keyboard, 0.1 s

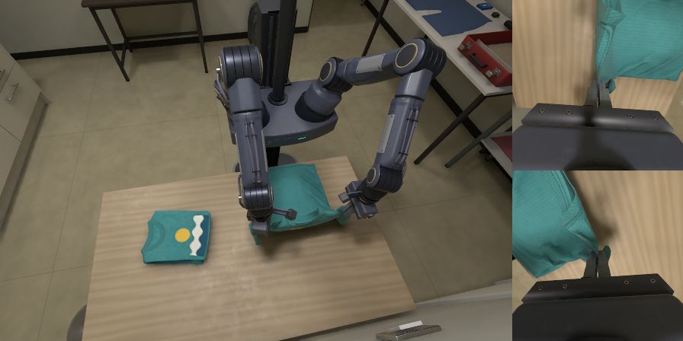R 42 803 278, 14 99 -2, -16 0 -99, 2. L 322 802 332, -14 99 -2, -18 0 98, 2. Base. Camera 969, 1 85 53, 100 -1 0

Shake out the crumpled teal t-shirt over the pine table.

R> f1 x2 L> s1 x2
